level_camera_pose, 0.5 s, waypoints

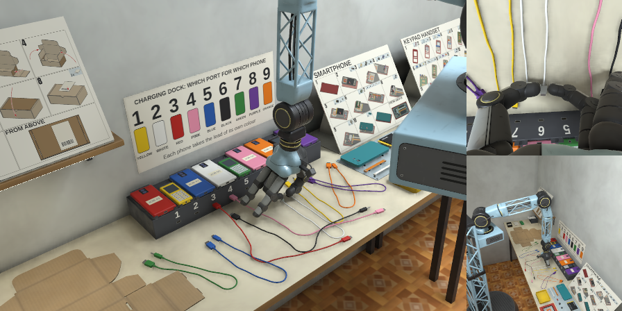R 89 797 1172, -10 99 6, -84 -5 -54, 13, tips 0 -19 158, 30 122 160, 0 17 160, -30 123 159. Base. Camera 822, -4 48 88, 100 8 0
R522699543490599506416495446013t500500500i500500500m500500500r500500500 B500500500

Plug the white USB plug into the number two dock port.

R522705543490599506416495446013t500499500i500503497r500503498 B501500500
